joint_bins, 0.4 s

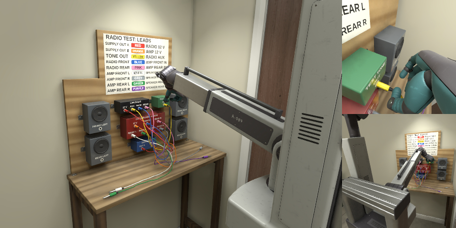R joints -6 104 202 -35 -77 93, 830 -15 1175, 44 10 -89, 20 -98 0, 7, tips 18 29 104, 18 67 105, 6 36 86, -9 31 78, -18 32 69. Torso joints 679. Base. Camera -273 644 1419, 83 -50 -24, -51 -86 2

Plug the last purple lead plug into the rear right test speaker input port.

130 126 91 112 103 166 22 128 128 128 128 128 128 128 128 128 128 128 128 128 128 128 128 128 128 128
